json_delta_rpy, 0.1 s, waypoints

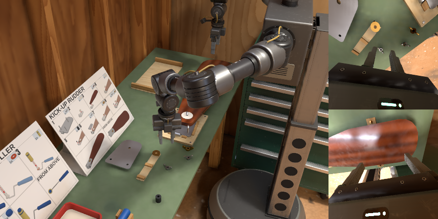R 378 -298 203, 0 0 -100, -2 -100 0, 110. L 427 430 119, 0 0 -100, -91 -42 0, 36. Base. Camera 90 1534 1124, 24 -77 -59, -95 -30 0

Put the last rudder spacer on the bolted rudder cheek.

{"right": {"position": {"x": -0.3, "y": 0.1, "z": 0.4}, "rotation": {"roll": 0.8, "pitch": -0.1, "yaw": 0.0}}, "left": {"position": {"x": -16.2, "y": 92.7, "z": -1.0}, "rotation": {"roll": 0.0, "pitch": 0.0, "yaw": 3.4}}, "base": {"forward": 0.1, "left": 0.0, "turn_left": 0.0}}
